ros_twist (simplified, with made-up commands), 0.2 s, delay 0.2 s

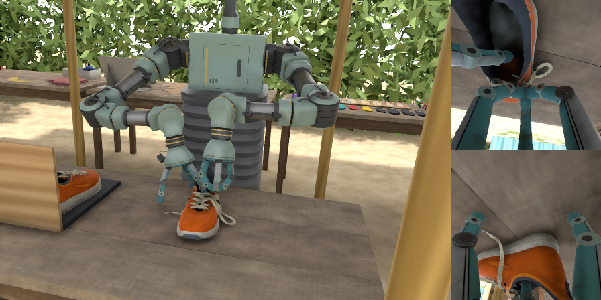R 407 -70 32, 16 26 -95, -47 87 16, 142, tips 0 -82 147, 71 41 147, -70 41 147. L 493 36 86, 26 -3 -96, -60 78 -19, 0, tips 0 6 134, 7 -5 134, -5 -4 133. Base. Camera 1448 172 535, -94 -11 -32, -13 99 5

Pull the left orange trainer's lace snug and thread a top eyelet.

right_twist: {linear: {x: 0.000, y: 0.002, z: 0.000}, angular: {x: 0.00, y: 0.00, z: 0.00}}
right_gripper: {position: 0.142}
right_thumb: {thumb_x: 0.000, thumb_y: 0.000, thumb_z: 0.000}
right_index: {index_x: 0.000, index_y: 0.000, index_z: 0.000}
right_middle: {middle_x: 0.000, middle_y: 0.000, middle_z: 0.000}
left_twist: {linear: {x: -0.007, y: 0.000, z: -0.001}, angular: {x: -0.33, y: -0.52, z: -0.08}}
left_gripper: {position: 0.000}
left_thumb: {thumb_x: 0.000, thumb_y: 0.000, thumb_z: 0.000}
left_index: {index_x: 0.000, index_y: 0.000, index_z: 0.000}
left_middle: {middle_x: 0.000, middle_y: 0.000, middle_z: 0.000}
cmd_vel: {linear: {x: 0.000, y: 0.000}, angular: {z: 0.00}}
